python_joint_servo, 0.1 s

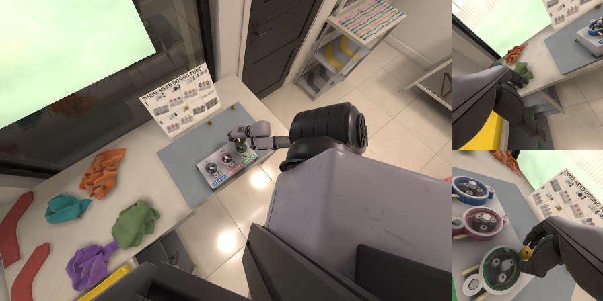R joints -48 29 116 5 -31 25, 228 -380 913, 0 0 -100, 100 0 0, 34, tips 15 22 124, 23 71 126, 5 71 125, -11 41 62, -27 39 56. L joints -39 3 143 13 -69 -19, 249 240 1022, 0 0 -100, -94 34 0, 96, tips 15 12 123, 26 -105 124, 5 -106 125, -16 -106 122, -40 -102 103. Torso joints 647. Base. Camera 177 -49 1732, 10 -30 -95, -94 -33 0
right.servo_j([-0.830, 0.502, 2.021, 0.080, -0.541, 0.432])
right.gripper.move(0.034)
right.move_thumb(0.015, 0.022, 0.124)
right.move_index(0.023, 0.071, 0.126)
right.move_middle(0.005, 0.071, 0.125)
right.move_ring(-0.011, 0.041, 0.062)
right.move_little(-0.027, 0.039, 0.056)
left.servo_j([-0.688, 0.045, 2.501, 0.233, -1.201, -0.326])
left.gripper.move(0.096)
left.move_thumb(0.015, 0.012, 0.123)
left.move_index(0.026, -0.105, 0.124)
left.move_middle(0.005, -0.106, 0.125)
left.move_ring(-0.016, -0.106, 0.122)
left.move_little(-0.040, -0.102, 0.103)
torso.move(0.647)
base.move(0.000, 0.000, 0.000)

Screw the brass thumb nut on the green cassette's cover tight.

right.servo_j([-0.842, 0.727, 2.037, 0.633, -0.475, -0.168])
right.gripper.move(0.035)
right.move_index(0.022, 0.072, 0.126)
right.move_ring(-0.012, 0.040, 0.066)
right.move_little(-0.028, 0.038, 0.058)
left.servo_j([-0.688, 0.044, 2.501, 0.231, -1.200, -0.327])
